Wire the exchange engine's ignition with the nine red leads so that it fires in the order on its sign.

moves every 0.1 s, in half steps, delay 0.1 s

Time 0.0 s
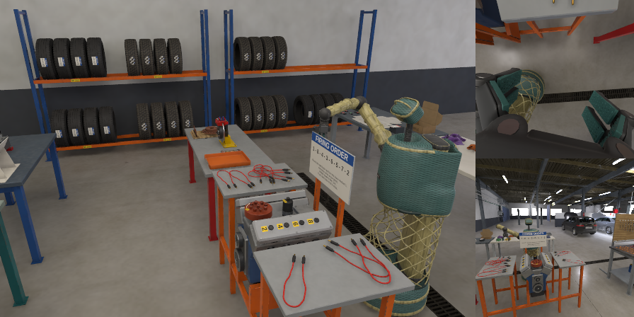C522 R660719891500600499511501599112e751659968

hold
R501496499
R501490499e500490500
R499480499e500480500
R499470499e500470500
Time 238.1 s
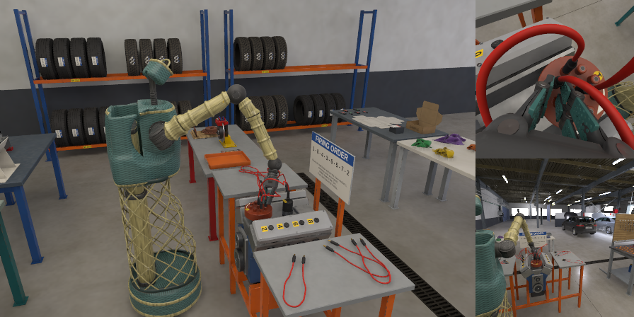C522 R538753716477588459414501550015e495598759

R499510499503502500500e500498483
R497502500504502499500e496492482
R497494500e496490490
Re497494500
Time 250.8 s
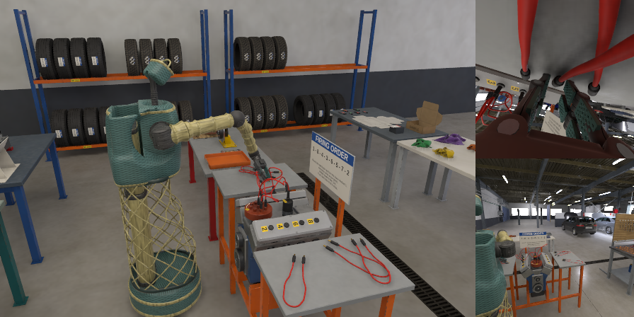C522 R550771848539553425589500546023e493651819

hold
hold
hold
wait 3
R500490500
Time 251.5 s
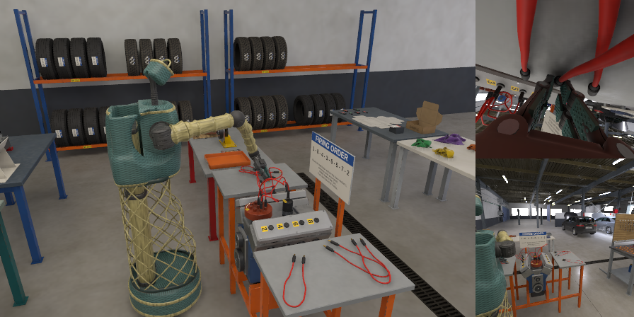C522 R550771848539553425589500546015e493651819

R499480501
R491464503501502499500
R480450505501504496500
R464434512506506492500e492436497
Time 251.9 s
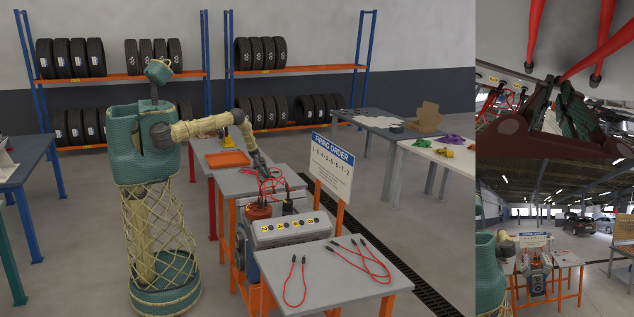C522 R549766848539554425589499546015e493648819

R446428519506508489500e486430500
R427426526509510486500e480428505
R413428531509512483500e473426509
R409428533510514482500e467428515
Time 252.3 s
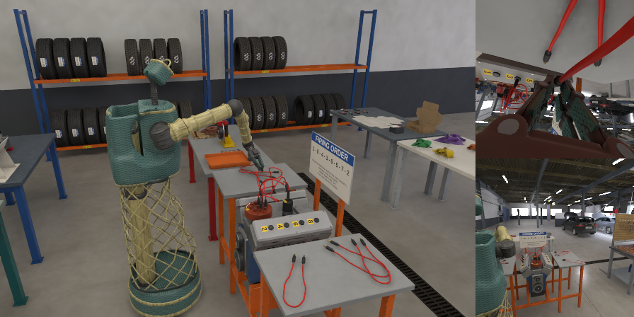C522 R534748854541554426591485539015e488628820

R409430533510514482500e466432516
R410430531512514483500e464434515
R415428530512514483500e462436515
R428420523512516483500e462434506
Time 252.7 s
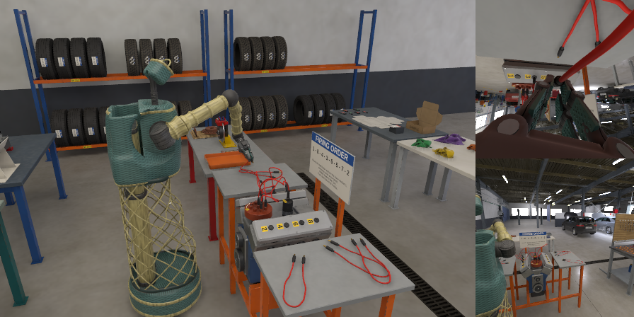C522 R517735860541555427591472530015e482617822

R446410516510516482500e463430497
R473402507510514482500e469426483
R494398497512514483500e474424470
R511390489512514483500e475424460
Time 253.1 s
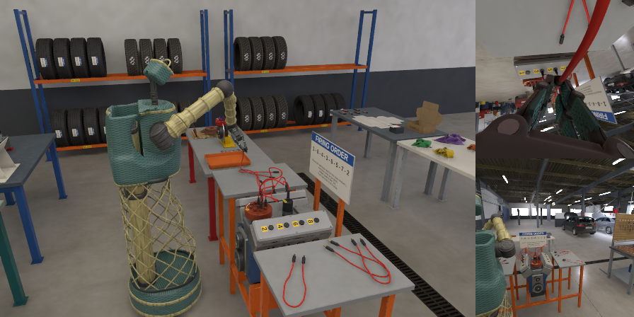C522 R508715863542555428589457518015e474602821

R520384486512514483500e472424454
R523382486510514482500e471428453
R524380485512514480500e470430454
R524382485510512482500e467432454
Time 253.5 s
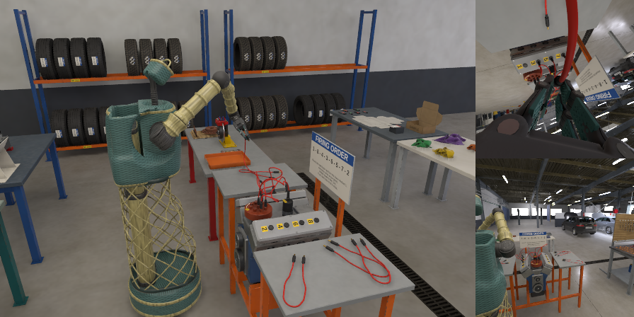C522 R512687859542556429582443504015e467581809

R524384485510512482500e467438457
R524384485510514482500e465444458
R524380485513514482500e464446457
R523382486513512482500e464450460
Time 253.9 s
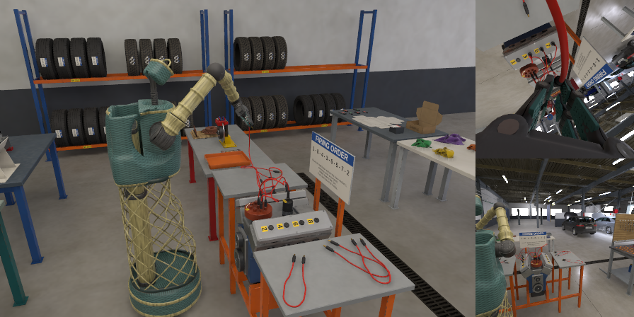C522 R517665856542557429575434492015e461572802

R523384486512512483500e465454464
R523388486510512482500e467462468
R523386486510512482500e467464468
R524382485513514482500e467466471
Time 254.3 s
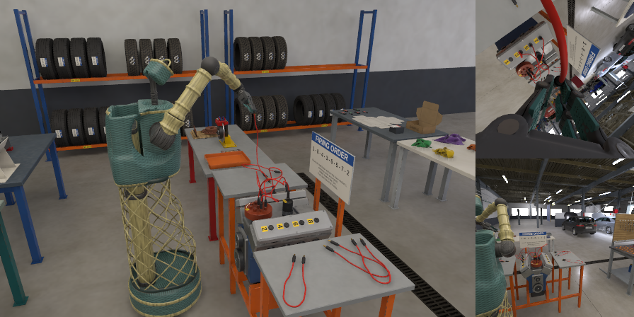C522 R522640853543557430565426480015e454562794

R524380485513514482500e466468474
R523384486512512480500e471474478
R523388486510512482500e472476483
R519400488510512485500e476482487
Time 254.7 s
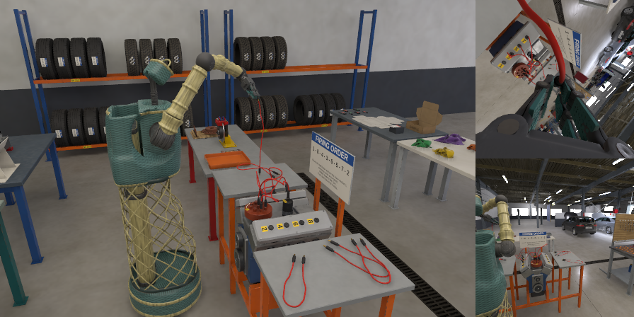C522 R527615850544558431552421467015e447555788

R516416490509510486500e480486491
R510444493504506490500
R507466496503502494500
R503486500
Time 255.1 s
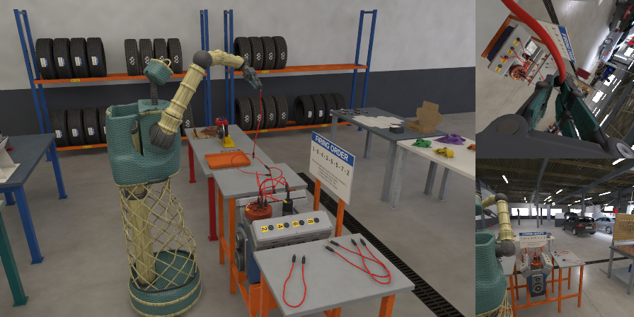C522 R530600847544558432543420460015e443552786

hold
R500500500
hold
hold
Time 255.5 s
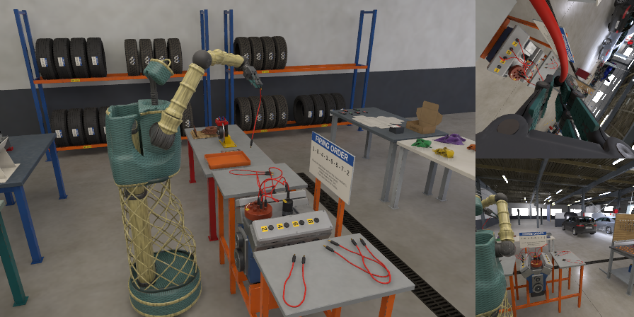C522 R530598847545558432543419459015e443551786

hold
hold
hold
hold
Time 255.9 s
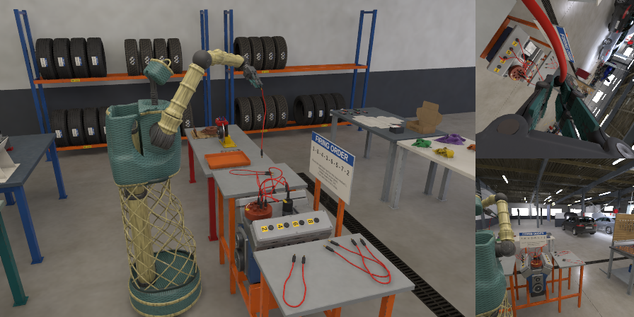C522 R530598847545558432543419459015e443552786

hold
hold
hold
hold
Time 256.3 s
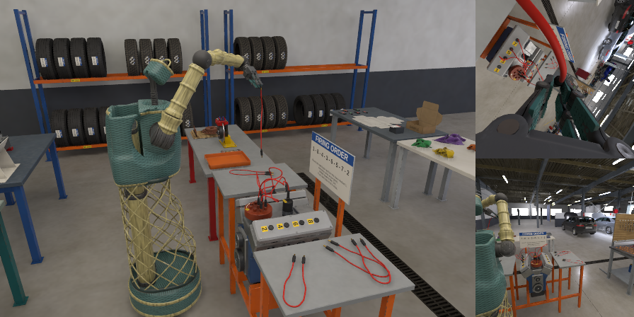C522 R530598847545558432543419459015e443552786

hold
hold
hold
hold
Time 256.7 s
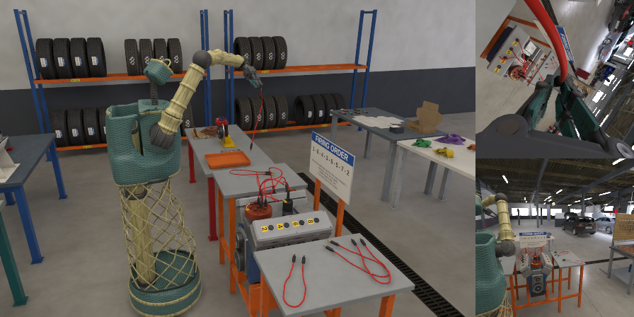C522 R530598847545558432543419459015e443552786

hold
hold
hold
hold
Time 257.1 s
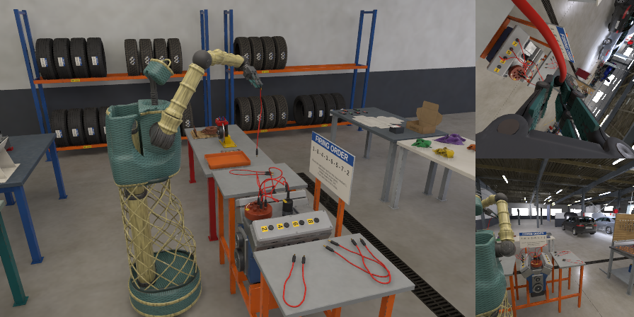C522 R530598847545558432543419459015e443552786

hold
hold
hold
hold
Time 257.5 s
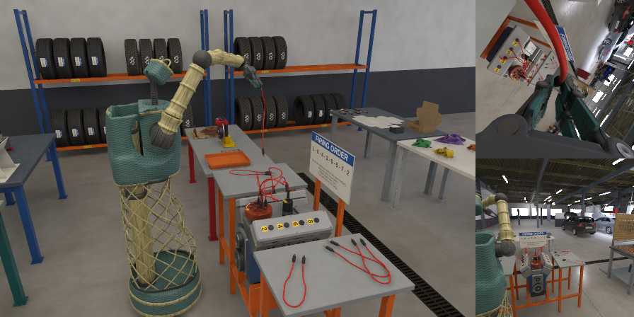C522 R530598847545558432543419459015e443552786

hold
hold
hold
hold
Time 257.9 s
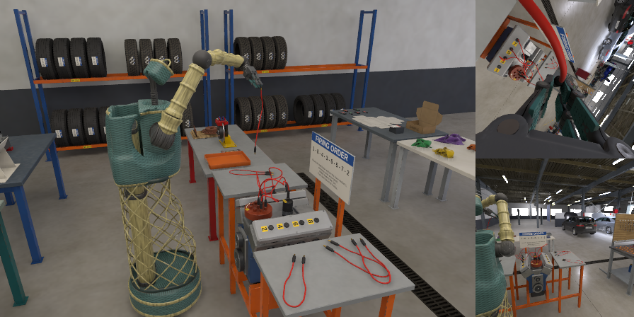C522 R530598847545558432543419459015e443552786

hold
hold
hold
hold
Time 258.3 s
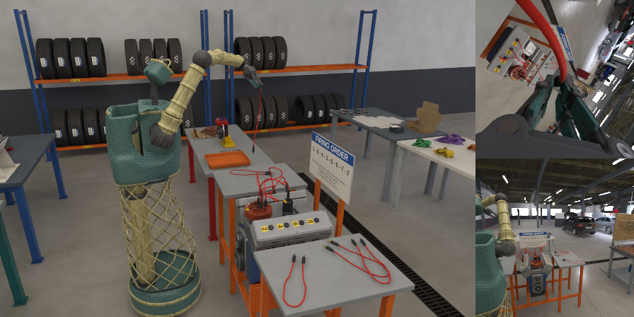C522 R530598847545558432543419459015e443552786

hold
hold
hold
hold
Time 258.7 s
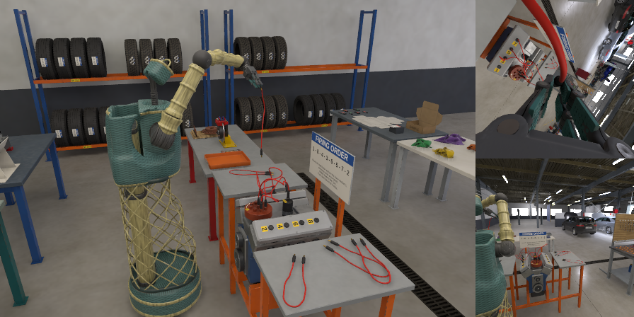C522 R530598847545558432543419459015e443552786

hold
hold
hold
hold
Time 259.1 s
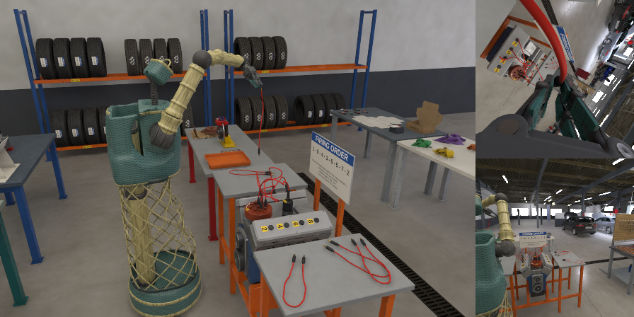C522 R530598847545558432543419459015e443552786

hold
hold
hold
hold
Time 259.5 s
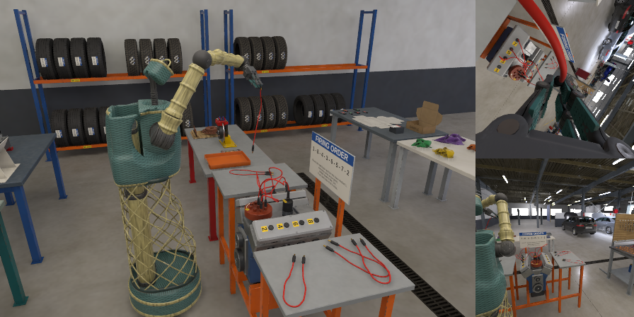C522 R530598847545558432543419459015e443552786

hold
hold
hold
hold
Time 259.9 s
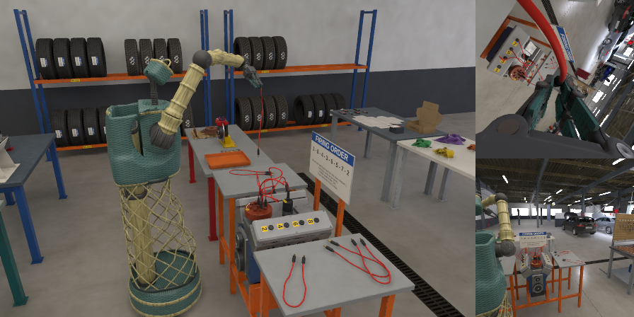C522 R530598847545558432543419459015e443552786

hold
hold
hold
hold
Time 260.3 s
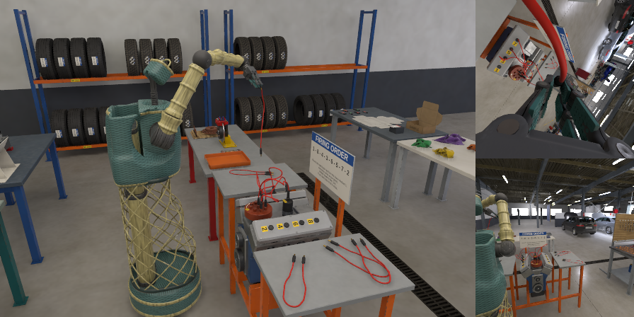C522 R530598847545558432543419459015e443552786

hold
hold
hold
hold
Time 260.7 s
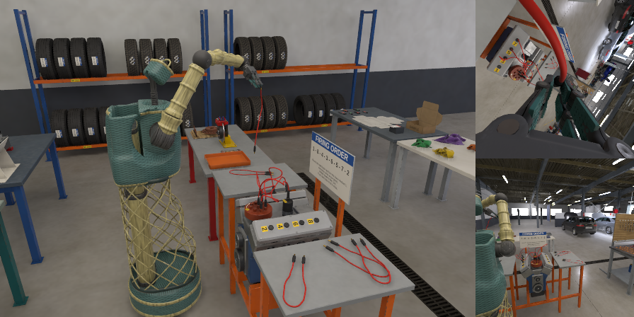C522 R530598847545558432543419459015e443552786

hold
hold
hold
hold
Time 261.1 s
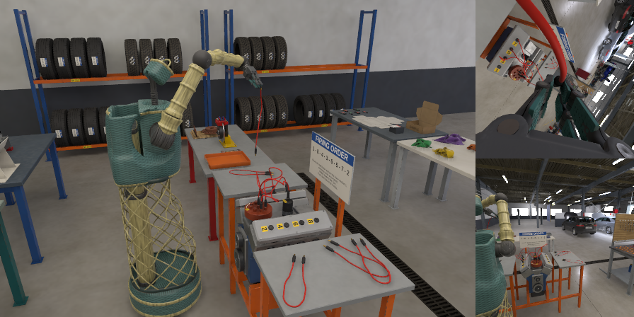C522 R530598847545558432543419459015e443552786

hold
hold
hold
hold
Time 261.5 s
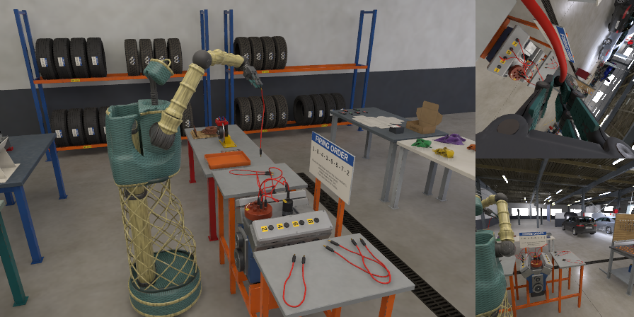C522 R530598847545558432543419459015e443552786

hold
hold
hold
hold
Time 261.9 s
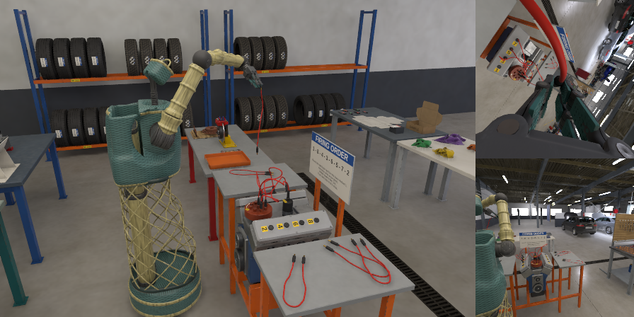C522 R530598847545558432543419459015e443552786

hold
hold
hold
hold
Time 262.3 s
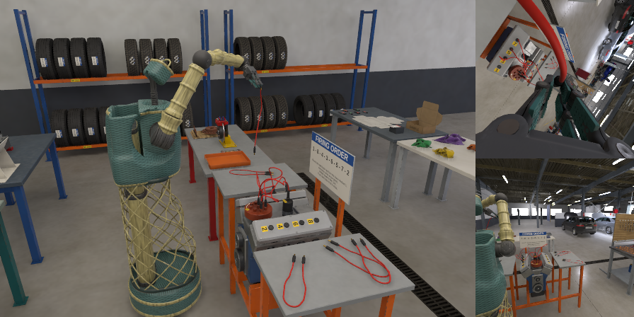C522 R530598847545558432543419459015e443552786

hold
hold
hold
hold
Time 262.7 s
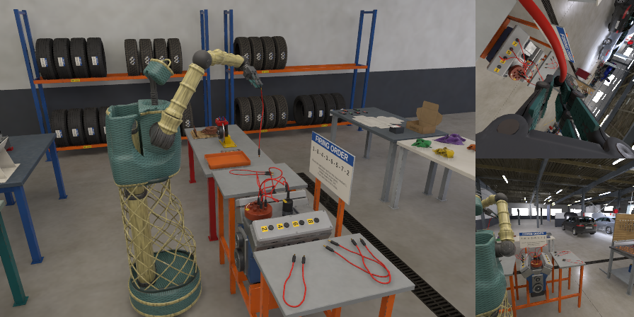C522 R530598847545558432543419459015e443552786

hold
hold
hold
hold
